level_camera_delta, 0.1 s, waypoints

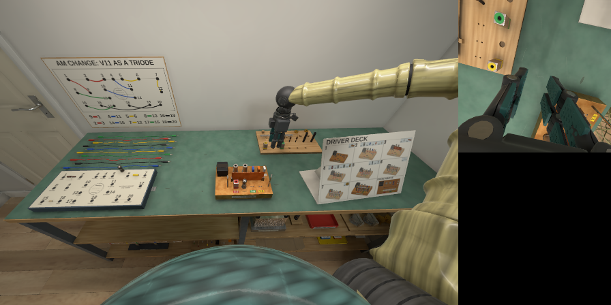R 231 527 605, 0 100 -1, 2 -1 -100, 33. Base. Camera 680, 0 71 71, 100 0 0

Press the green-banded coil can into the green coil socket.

R535517542501499499500 B500500500
